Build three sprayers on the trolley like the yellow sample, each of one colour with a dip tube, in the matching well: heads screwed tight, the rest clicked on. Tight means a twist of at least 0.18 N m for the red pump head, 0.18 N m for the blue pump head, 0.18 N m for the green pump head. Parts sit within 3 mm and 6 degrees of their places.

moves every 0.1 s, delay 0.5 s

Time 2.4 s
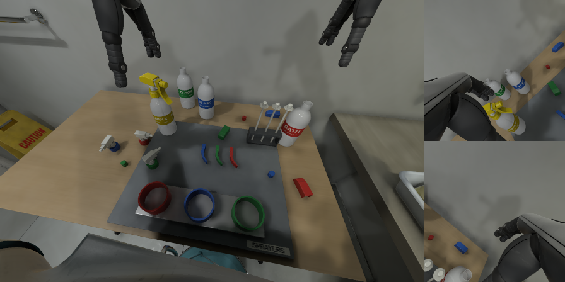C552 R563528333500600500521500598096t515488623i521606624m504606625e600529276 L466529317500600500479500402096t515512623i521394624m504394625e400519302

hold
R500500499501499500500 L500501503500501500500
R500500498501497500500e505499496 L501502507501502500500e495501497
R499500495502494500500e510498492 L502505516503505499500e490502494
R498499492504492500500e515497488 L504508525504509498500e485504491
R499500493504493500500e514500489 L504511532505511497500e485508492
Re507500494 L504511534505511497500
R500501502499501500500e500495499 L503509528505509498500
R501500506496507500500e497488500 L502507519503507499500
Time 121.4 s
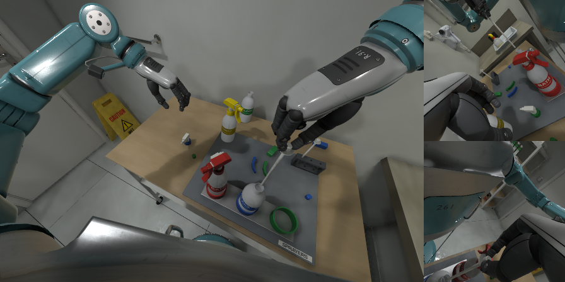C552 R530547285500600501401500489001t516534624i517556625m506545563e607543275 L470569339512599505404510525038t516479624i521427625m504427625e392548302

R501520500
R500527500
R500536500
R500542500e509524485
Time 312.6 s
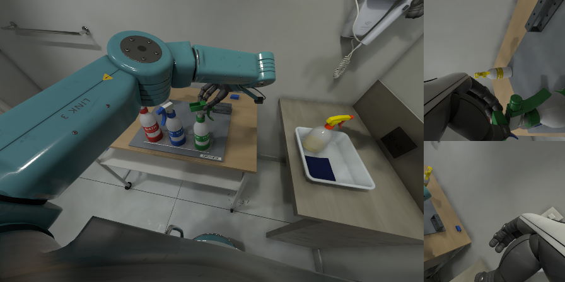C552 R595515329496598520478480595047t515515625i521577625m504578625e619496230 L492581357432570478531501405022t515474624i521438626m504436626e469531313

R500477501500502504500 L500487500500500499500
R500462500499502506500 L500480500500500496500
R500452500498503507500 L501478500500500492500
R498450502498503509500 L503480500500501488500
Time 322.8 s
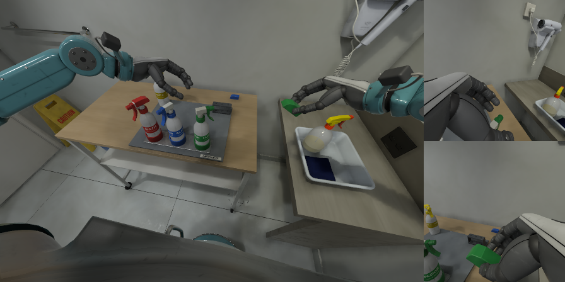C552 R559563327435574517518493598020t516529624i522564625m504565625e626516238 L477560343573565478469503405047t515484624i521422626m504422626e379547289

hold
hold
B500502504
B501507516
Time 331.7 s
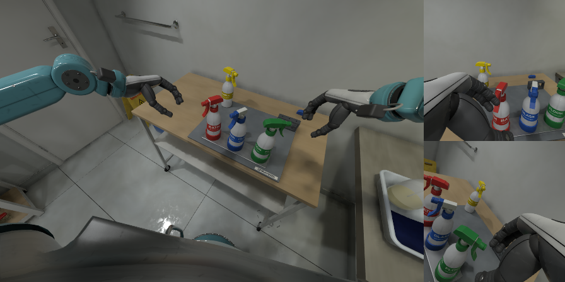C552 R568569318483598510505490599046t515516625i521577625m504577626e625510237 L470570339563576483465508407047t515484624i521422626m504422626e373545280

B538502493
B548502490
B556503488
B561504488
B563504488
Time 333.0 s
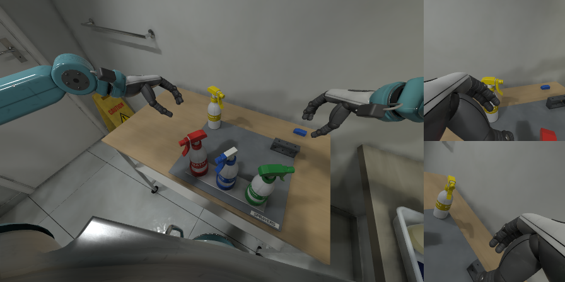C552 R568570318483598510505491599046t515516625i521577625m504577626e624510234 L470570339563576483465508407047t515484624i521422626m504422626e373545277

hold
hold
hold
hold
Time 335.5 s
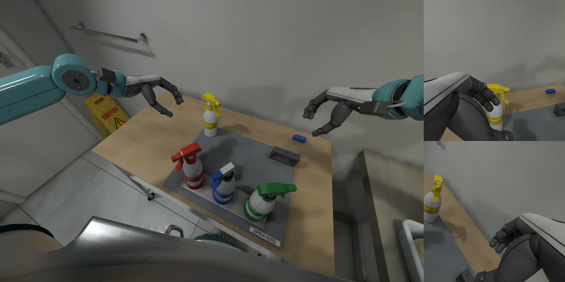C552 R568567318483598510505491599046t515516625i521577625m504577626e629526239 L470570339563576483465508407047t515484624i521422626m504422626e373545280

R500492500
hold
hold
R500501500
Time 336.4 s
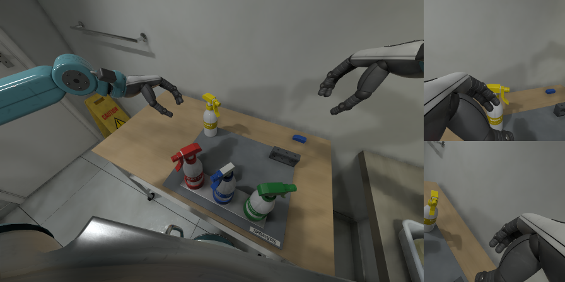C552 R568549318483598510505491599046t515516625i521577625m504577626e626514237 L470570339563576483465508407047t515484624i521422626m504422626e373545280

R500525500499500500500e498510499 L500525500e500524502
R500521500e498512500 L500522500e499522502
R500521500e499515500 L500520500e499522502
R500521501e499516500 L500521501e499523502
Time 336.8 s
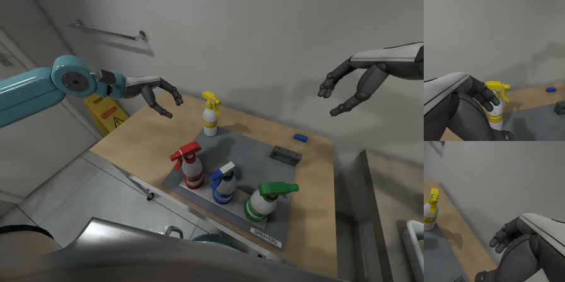C552 R567550318483598510505491599046t515516625i521577625m504577626e625510235 L469571338563576483465508407047t515484624i521422626m504422626e373547279

R500522501e499516500 L500522500e499523502
R500523500e500517500 L500523500e499523502
R500521499e500517499 L500521500e499521501
R500521500e500516499 L500521500e499520501
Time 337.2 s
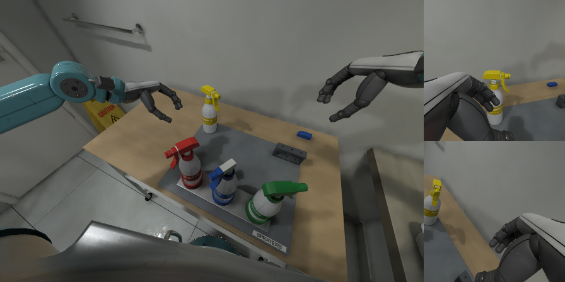C552 R567552315483598509505492600046t515516625i521577625m504577626e623505231 L469572335563576482465507407047t515484624i521422626m504422626e372549277

R500521500e499515499 L500521499e498519501
R500519499e499515498 L500520499e498519501
R500514499e498514497 L500514499e498518501
R499508499501500500500e497507496 L500507499501500500500e499512501
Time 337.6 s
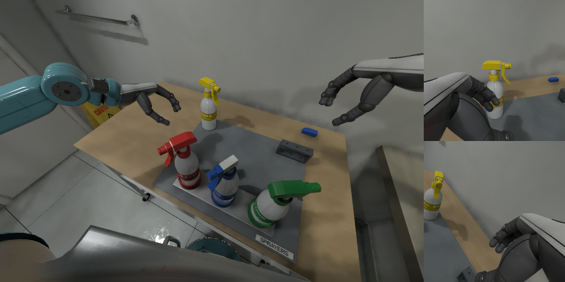C552 R566551311483598509505492600046t515516625i521577625m504577626e622502228 L468572332563575482465507407047t515484624i521422626m504422626e371548274

R499502499e497499496
hold
hold
hold
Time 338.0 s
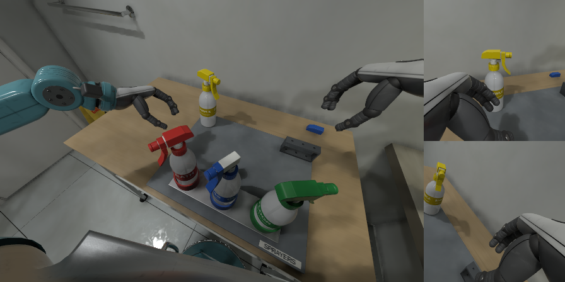C552 R565551307483598509505492600046t515516625i521577625m504577626e621500223 L467571328563576482465507407047t515484624i521422626m504422626e370547271

hold
R505505504500501500500t500499500i500502500m500502500
R511510510499503500500t500497500i500503500m500503500
R520519520499506501500
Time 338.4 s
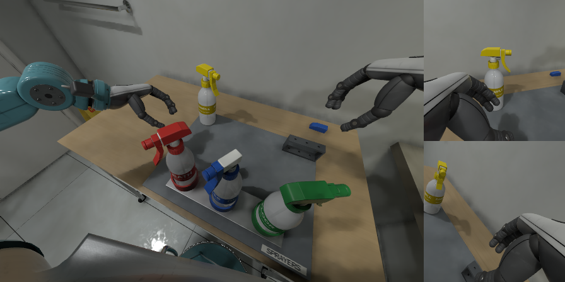C552 R565548305483598510505490599046t515516625i521577625m504577626e620497220 L467569326563576483465508407047t515484624i521422626m504422626e369546269

R528526528499508501500
R533531532498510501500
R534533533498510501500
R535533534499511501500
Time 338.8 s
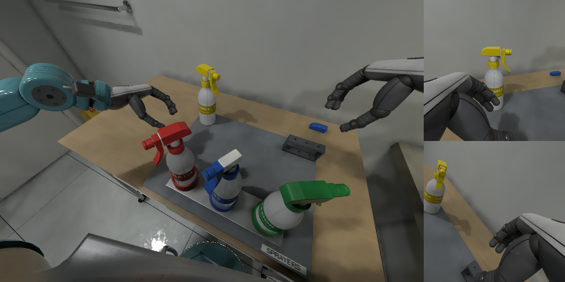C552 R565549306483598510505490599047t515516625i521578625m504578626e620497221 L467569326563576483465508407047t515484624i521422626m504422626e369546269

R536533534499511501500
R535533534499511501500
R535533534499510501500
R535533535499510501500
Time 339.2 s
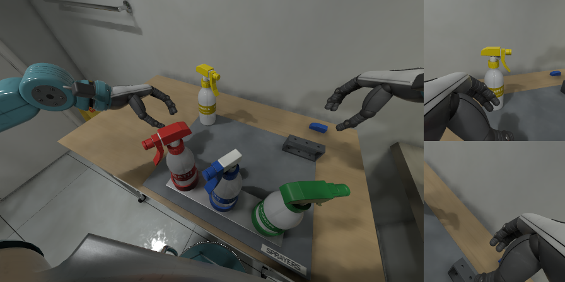C552 R576559316483598510516493599052t515513625i521580625m504580626e620499227 L467569326563576483465508407047t515484624i521422626m504422626e369546269

R535533535499511501500
R534532534499511501500
R532529531499510501500
R524521524500507500500
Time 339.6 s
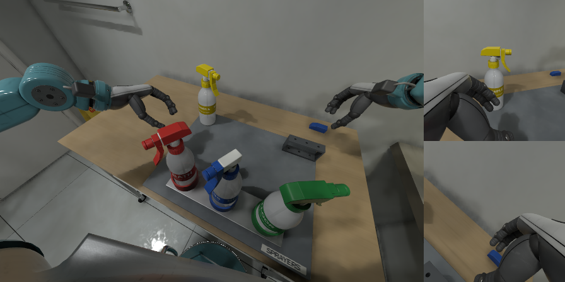C552 R591573329482598510531496595052t515513625i521580625m504580626e619503238 L467569326563576483465508407047t515484624i521422626m504422626e369546269

R515514516500505500500
R507506508
R503502503
hold
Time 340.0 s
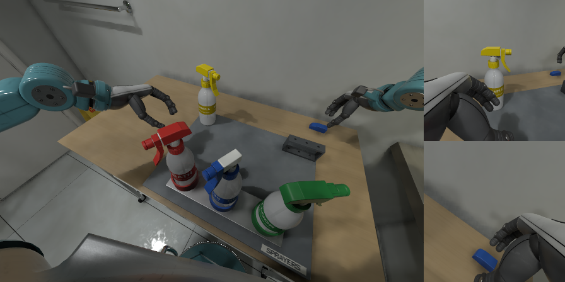C552 R605587343482598509544500590052t515513625i521580625m504580626e616510251 L467569326563576483465508407047t515484624i521422626m504422626e369546269

hold
hold
R499505500t500506500i500495500m500494500
R498512501
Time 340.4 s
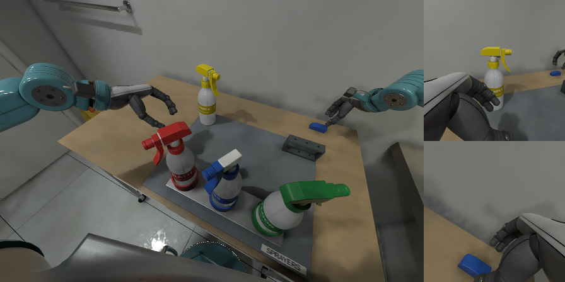C552 R612593350482598510551501586052t515513625i521580625m504580626e614515258 L467569326563576483465508407047t515484624i521422626m504422626e369546269

R498521501501500500500m500494500
R498525501t500505500i500495500m500494500
R499522501t500505500i500495500m500494500
R499515501i500495500m500494500
R499508500t500505499i500495500m500494499
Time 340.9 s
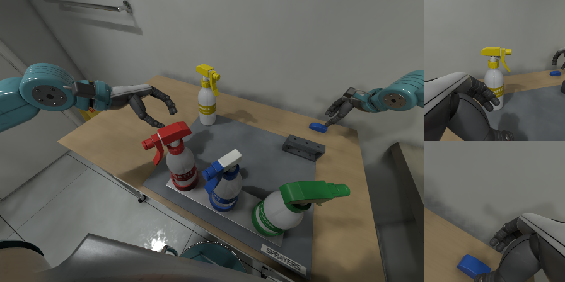C552 R613594350482598510551500586051t515514625i521579625m504579626e614515259 L467569326563576483465508407047t515484624i521422626m504422626e369546269

R500503500t500505499i500495500m500494499
Rt500505500i500495500m500494500
Ri500495500m500495500
Rt500498500i501495500m501500500
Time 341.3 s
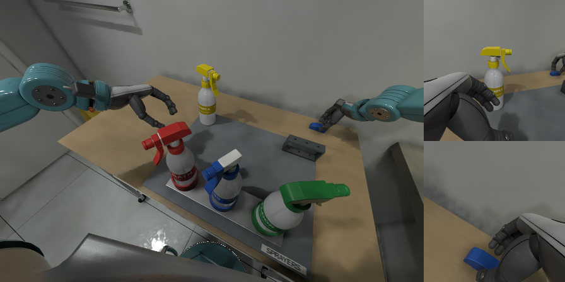C552 R612603351482598511551500586036t515521625i521573625m504571626e613519262 L467569326563576483465508407047t515484624i521422626m504422626e369546269

Ri501495500
Rt500505499i500498499m500498499
Rt501514497i499496498m500495498
Rt501521495i499492497m500493498
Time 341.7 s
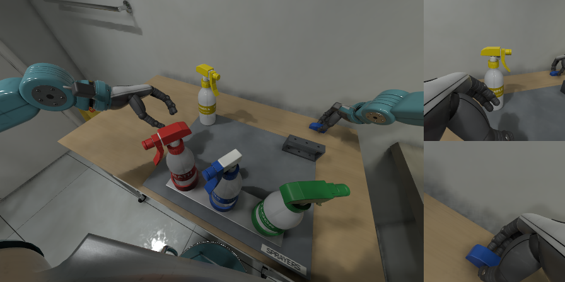C552 R612605351482598511551499586025t516526624i521567625m504564625e613520262 L467569326563576483465508407047t515484624i521422626m504422626e369546269

R500498500t502520495i499489497m500493498 L500497500
R500495500t501519495 L500493500
R500487500t501518495i500488496m500492497 L500484500
R500478500 L500474500
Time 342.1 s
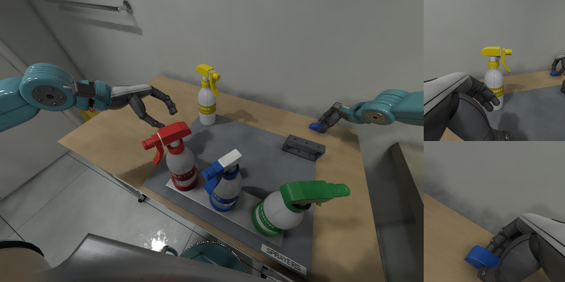C552 R612605351482598511551499586024t515524624i521562626m505564625e613520262 L467569326563576483465508407047t515484624i521422626m504422626e369546269

R500468500 L500466500
R500460500 L500464500
R500455500 L500469500
R500452500 L500478500
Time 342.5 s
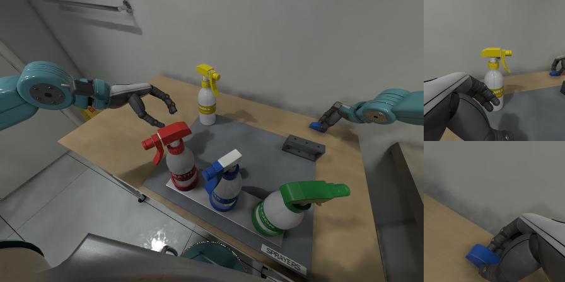C552 R612604351482598511551500586020t516528624i520564625m504563626e613520262 L467568326563576483465508407047t515484624i521422626m504422626e369546269

R500452500 L500488500
R500454500
R500463500
R500474500 L500500500
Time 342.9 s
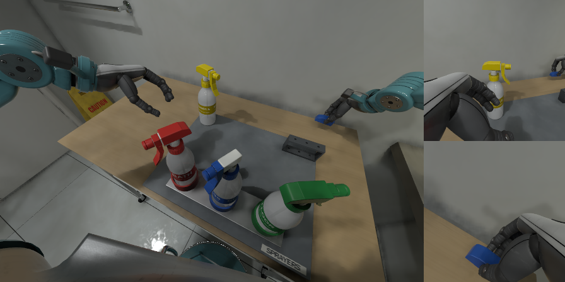C552 R612592351482598511551499586020t516528624i521563625m504563625e614514259 L467555326563576483465508407047t515484624i521422626m504422626e371547273

R500486500
hold
hold
hold
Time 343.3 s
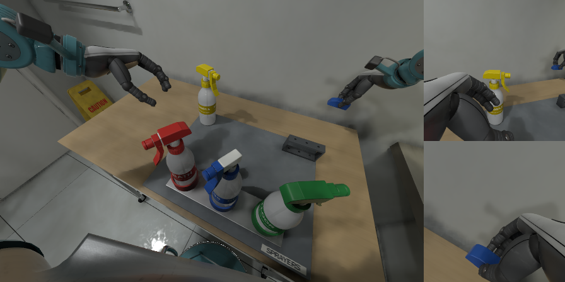C552 R612572351482598511551499586020t516528624i521563625m504563625e614507254 L467549326563576483465508407047t515484624i521422626m504422626e372547275

R500500500
R500495500e500497499 L500496499e501499501
R500488499e498491498 L500489499e502496501
R500481499e497485498 L500481499e504491501
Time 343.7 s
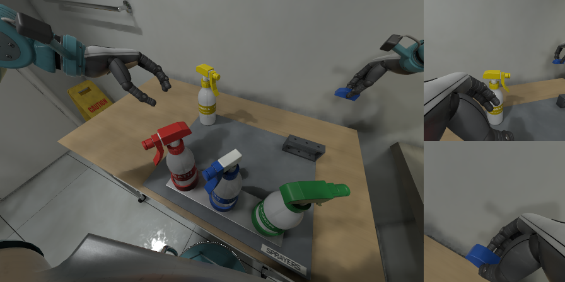C552 R612565351482598511551500586020t516528624i521563625m504563625e614505252 L467549326563576483465508407047t515484624i521422626m504422626e372547275

R500476499e496480498 L500476499e504486501
R500471499e494477498 L500472499501500500500e505484502
R500476500e495479498 L500476500e504485501
R500478500e495480499 L500478500e504484500
R500479501501500500500e496481499 L500479500e504483499
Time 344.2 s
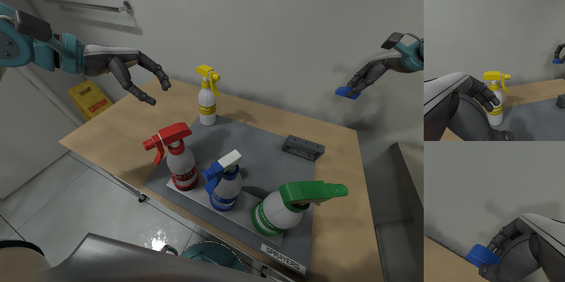C552 R612564351482598511551499586020t516528624i521563625m504563625e613505253 L467548326563576483465508407047t515484624i521422626m504422626e372548276

R499477500e496480499 L500477500e504482500
R500478500e495481500 L500478501e504481499
R500479500e495481500 L500479500e504482500
R500482501e496483501 L500482500e503484499
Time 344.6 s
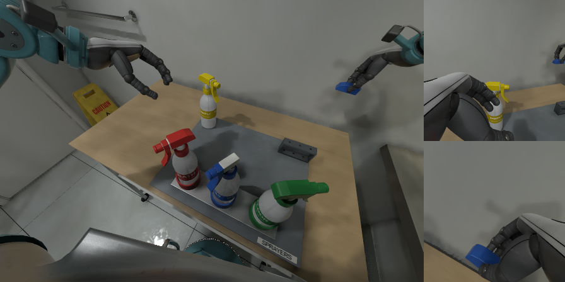C552 R613562355482598511551500586020t516528624i521563625m504563625e612506256 L468547330563576484465509407047t515484624i521422626m504422626e375551281

R500482501e496484501 L500481501e503483499
R500481501e496484501 L501481501e504483500
R500482500e496484501 L500481501499500500500e504484500
R500486500499500500500e496485502 L500485501e503486498
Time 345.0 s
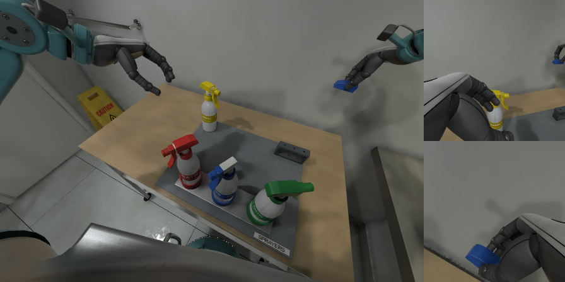C552 R613562359482598512551499586020t516528624i521563625m504563625e611507260 L468547334563576483465509407047t515484624i521422626m504422626e378553285

R501492501e497490502 L500492501e502490497
R500499501
hold
hold
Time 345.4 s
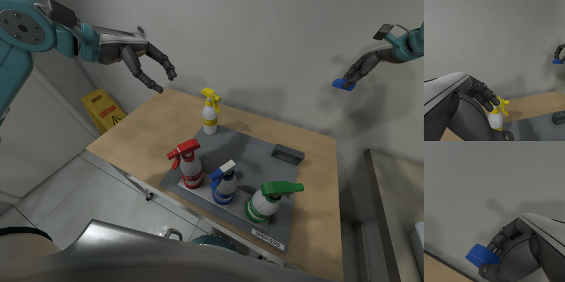C552 R614563362482598512551499586020t516528624i521563625m504563625e610508263 L469547337563576483465509407047t515484624i521422626m504422626e380554287

hold
L500499499
hold
Rm501491496 B498503498
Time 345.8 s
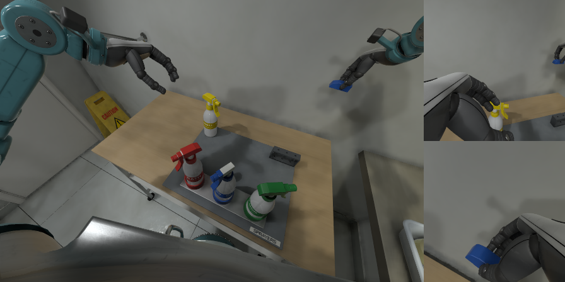C552 R615566365482598511551500586020t516528624i521563625m504563625e609511266 L470550339563576483465508407047t515484624i521422626m504422626e381556289

B496509494
B494516489
B492522484
R499499500 B490528479
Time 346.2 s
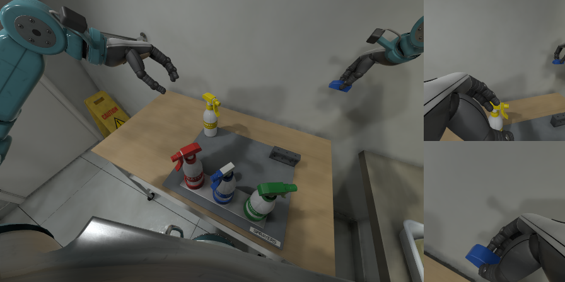C552 R614565364482598511551500586020t516528624i521563625m504563625e609510266 L470550339563576483465508407047t515484624i521422626m504422626e381556289

B488534475
B486540471
B484545468
B483549465
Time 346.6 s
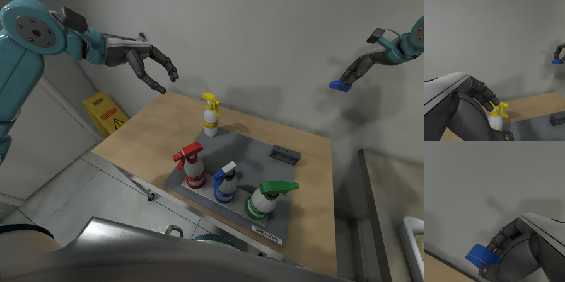C552 R614566364482598511551500586020t516528625i521563625m505562625e609510266 L469550339563576483465508407047t515484624i521422626m504422626e381556289

B482554461
B480558458
B479561456
B479563455
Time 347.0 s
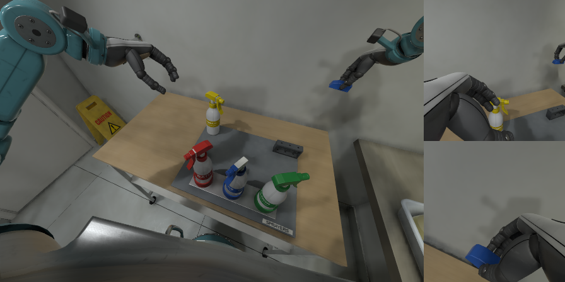C552 R614566364482598511551500586020t516528625i521563625m505562625e609510265 L469550339563576483465508407047t515484624i521422626m504422626e381556289

B478566453
B478567451
B478568451
B477569451
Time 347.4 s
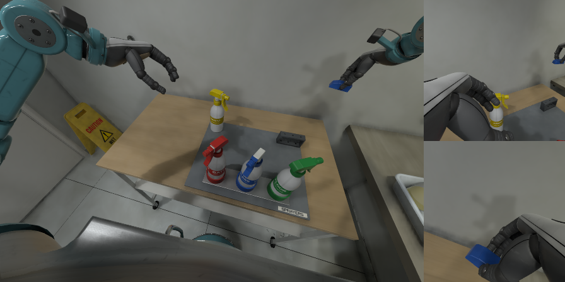C552 R614566364482598511551500586020t516528625i521563625m505562625e609510265 L469550339563576483465508407047t515484624i521422626m504422626e381556288

B477569451
B478567451
B478565453
Ri499490497 B479563454
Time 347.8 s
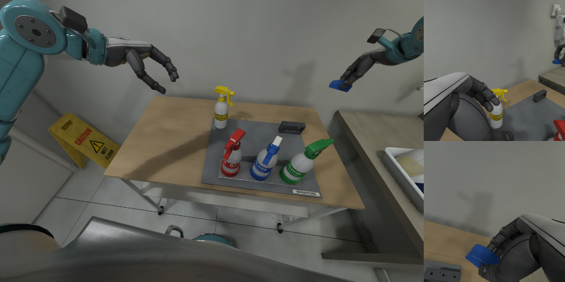C552 R615565364482598511551500586020t516528625i521563625m505562625e609510265 L470550339563576483465508407047t515484624i521422626m504422626e381556289

B480561456
B481557459
B481553462
B483549465
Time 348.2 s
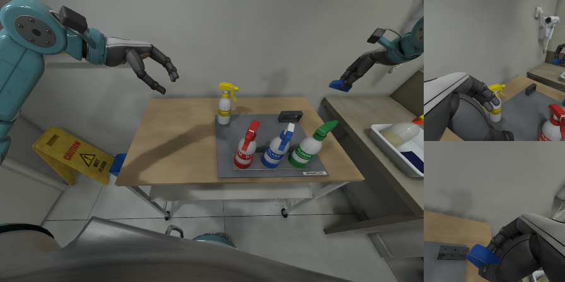C552 R615565364482598511551499586020t516528625i521563625m505562625e610510266 L470550339563576483465508407047t515484624i521422626m504422626e381556289

B485544468
B486539472
B488533476
B490527480
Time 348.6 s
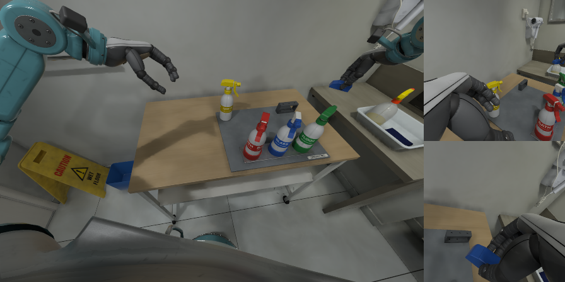C552 R615565364482598511551500586020t516528625i521563625m505562625e610510265 L470550339563576483465508407047t515484624i521422626m504422626e381556289

B492521484
B494515489
B497508494
hold
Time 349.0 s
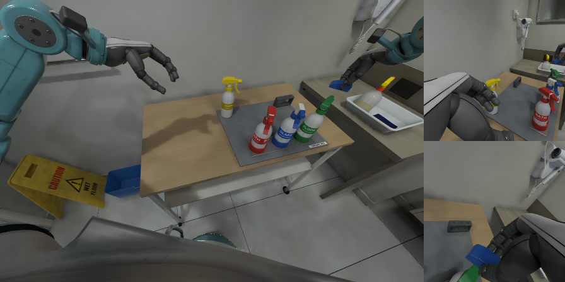C552 R615565364482598511551500586020t516528625i521563625m505562625e610510265 L470550339563576483465508407047t515484624i521422626m504422626e381556289

hold
hold
hold
hold
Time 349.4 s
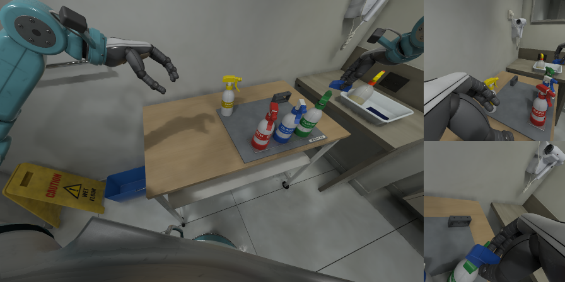C552 R615565364482598511551500586020t516528625i521563625m505562625e610510265 L470550339563576483465508407047t515484624i521422626m504422626e381556289

hold
hold
hold
Re505508499
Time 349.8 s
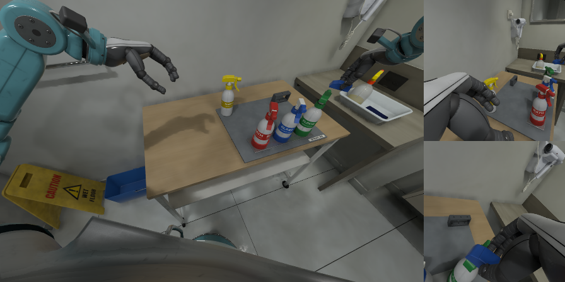C552 R615565364482598511551500586020t516528625i521563625m505562625e609510265 L469550339563576483465508407047t515484624i521422626m504422626e381556288

Re508514499
Re509517500
Re507514499
Re506514500
Re506516499
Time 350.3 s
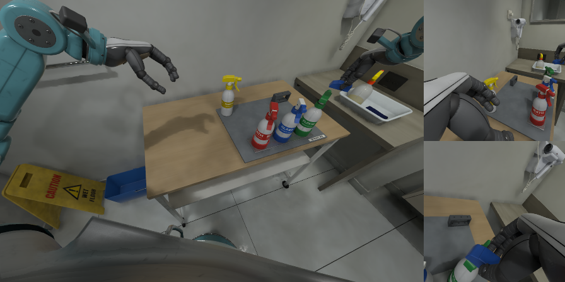C552 R614565364482598511551500586020t516528625i521563625m505562625e609510265 L470550339563576483465508407047t515484624i521422626m504422626e381556289

hold
hold
hold
R496497494501498500500
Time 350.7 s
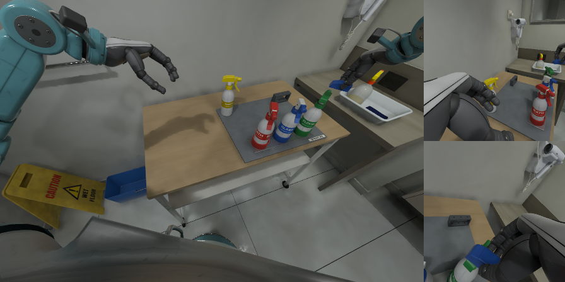C552 R615565364482598511551500586020t516528625i521563625m505562625e613516265 L470550339563576483465508407047t515484624i521422626m504422626e381556289

R493494485501496499500e509489483
R488489471501494498500e514481470
R483486460502492497500e516476461
R479484453502490497500
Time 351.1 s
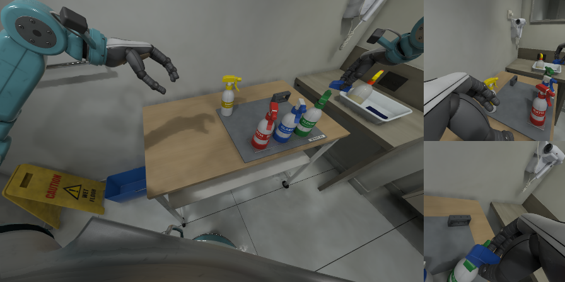C552 R615566364482598511551500586020t516528625i521563625m505562625e614520265 L470550339563576483465508407047t515484624i521422626m504422626e381556289

R478483450502488497500
R477483449502488496500
R477483449502488496500
R478483451502489497500
